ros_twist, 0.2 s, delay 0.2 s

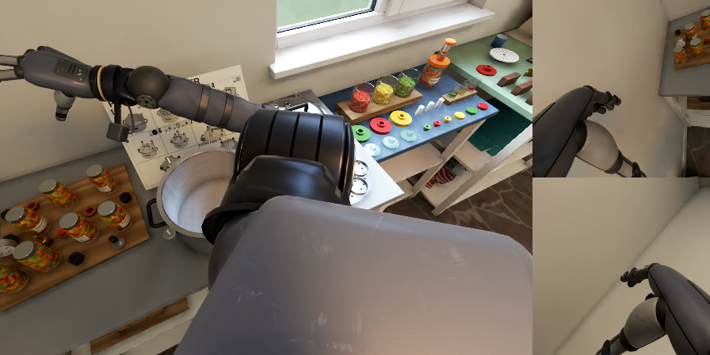R 562 -348 439, 87 13 -48, 44 25 86, 96, tips 15 -12 123, 23 106 124, 6 106 125, -10 40 66, -21 39 60. L 423 285 480, 0 0 -100, -96 27 0, 96, tips 15 12 123, 21 -106 124, 4 -106 125, -13 -107 122, -28 -104 102. Base. Head -78 55. Camera 65 -71 726, 12 -56 -82, -98 -21 0

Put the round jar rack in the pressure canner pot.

right_twist: {linear: {x: -0.158, y: -0.161, z: -0.120}, angular: {x: 0.17, y: 0.93, z: -0.44}}
right_gripper: {position: 0.096}
right_thumb: {thumb_x: 0.000, thumb_y: 0.000, thumb_z: 0.000}
right_index: {index_x: 0.000, index_y: 0.000, index_z: 0.000}
right_middle: {middle_x: 0.000, middle_y: 0.000, middle_z: 0.000}
right_ring: {ring_x: 0.000, ring_y: 0.000, ring_z: 0.000}
right_little: {little_x: 0.000, little_y: 0.000, little_z: 0.000}
left_twist: {linear: {x: 0.000, y: 0.000, z: 0.000}, angular: {x: 0.00, y: 0.00, z: 0.00}}
left_gripper: {position: 0.096}
left_thumb: {thumb_x: 0.000, thumb_y: 0.000, thumb_z: 0.000}
left_index: {index_x: 0.000, index_y: 0.000, index_z: 0.000}
left_middle: {middle_x: 0.000, middle_y: 0.000, middle_z: 0.000}
left_ring: {ring_x: 0.000, ring_y: 0.000, ring_z: 0.000}
left_little: {little_x: 0.000, little_y: 0.000, little_z: 0.000}
cmd_vel: {linear: {x: 0.000, y: 0.000}, angular: {z: 0.00}}
head: {pan: 0.00, tilt: 0.00}
